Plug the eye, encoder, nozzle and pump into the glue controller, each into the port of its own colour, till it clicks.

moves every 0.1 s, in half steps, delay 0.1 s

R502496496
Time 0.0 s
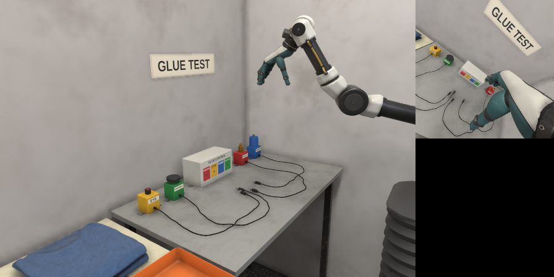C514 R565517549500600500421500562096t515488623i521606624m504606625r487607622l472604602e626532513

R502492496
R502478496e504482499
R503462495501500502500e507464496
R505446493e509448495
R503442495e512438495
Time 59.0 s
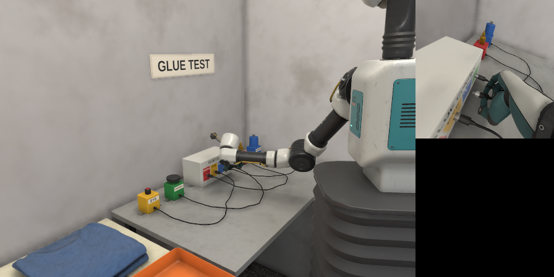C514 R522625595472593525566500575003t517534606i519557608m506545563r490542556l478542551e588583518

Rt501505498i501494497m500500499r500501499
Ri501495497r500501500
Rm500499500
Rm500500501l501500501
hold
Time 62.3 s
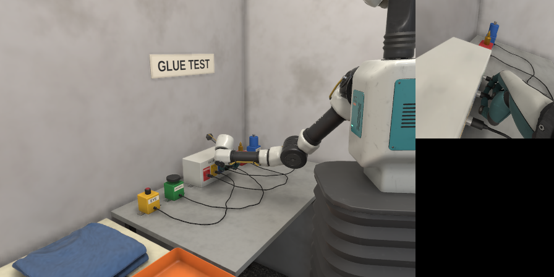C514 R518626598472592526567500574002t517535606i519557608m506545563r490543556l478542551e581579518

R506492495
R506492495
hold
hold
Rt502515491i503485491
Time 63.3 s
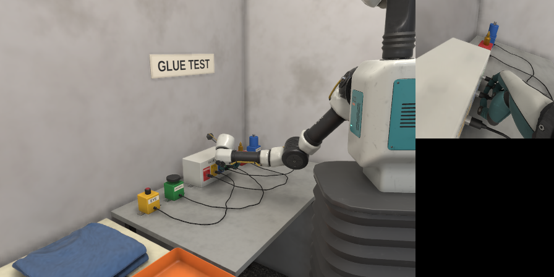C514 R518625598471592526567500574007t518531606i518560608m506545563r490543556l478542551e583580518

Rt499496500m500500506r500499503l500499503
Ri499503500m500500506r500498506l501498506
R505494496t500502500m500500505r500499503l501499502
R505482493t500501500m500499504l501498503
R506468492m500499504r500500502l501499503
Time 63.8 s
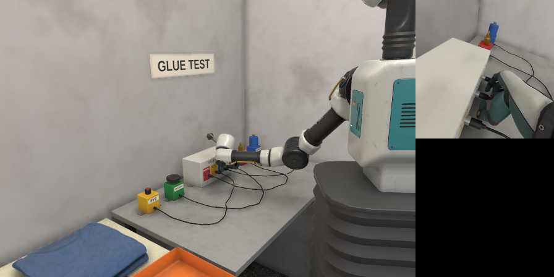C514 R519624598471592526567500574013t517528607i517566608m506544572r490541561l478539556e583580518

R511448488
R519432484r500500502
R531430473r500500502l500500501
R544438462r500500502
R548452460
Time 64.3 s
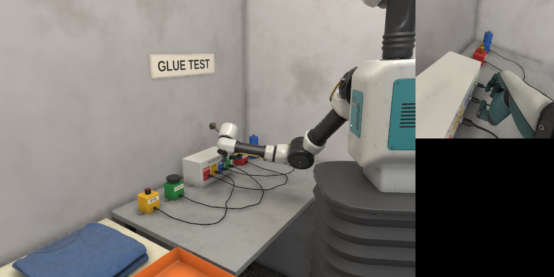C514 R524610593471592526567500574012t517528606i517566608m506544574r490541565l479538559e592582521

R543462467r500499501
R530474475r500499501
R523482482
R513490489
hold
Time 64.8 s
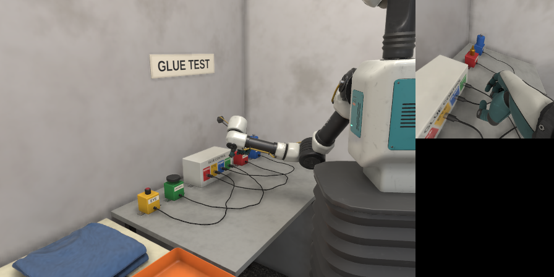C514 R531604587471592526567500574012t517528606i517566608m506544574r490540566l479538559e600583524

hold
R503512527
R503528558502498501500
R499540585
R495544587502498504500
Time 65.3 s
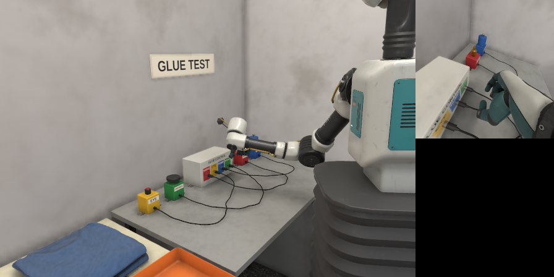C514 R530609597471592526566500575012t517528606i517566608m506544574r490540566l479538559e599580526

R490548569
R492548543503498502500
R492544519503498502500
R497540505
R498536499
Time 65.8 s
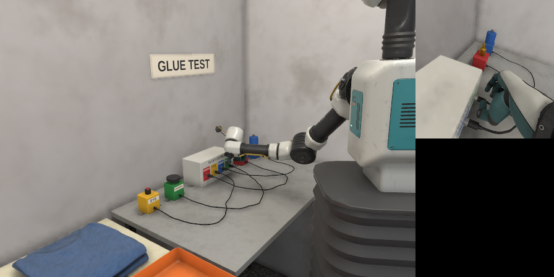C514 R527621609469591527565500576012t517528606i517566608m506544574r490540566l479538559e592578526

R502530497
R504516498
hold
hold
hold
Rt500505500i500495500
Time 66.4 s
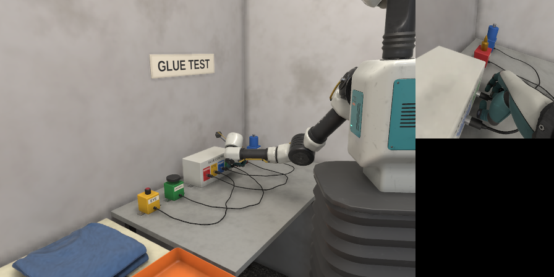C514 R527626609469591527565500576012t517528606i517566608m506544574r490540566l479538559e590579525

hold
Ri501494500
Ri501494500
Rt500498500i501494500
Ri500499499
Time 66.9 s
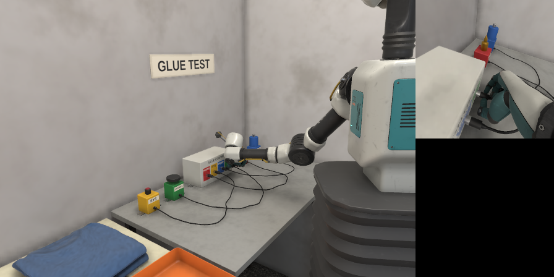C514 R527626609469591527565500576004t517532607i518558609m506544574r490540566l479538559e590579525

Rt501502498i501497497m500500499r500500499l500501500
Rt501506497i501494496m500500497r500500497l501501498
R503496495t501509496i501492495
Rm500500497r500500497l501500497
Rt501508497i502491496m500500497r500500497
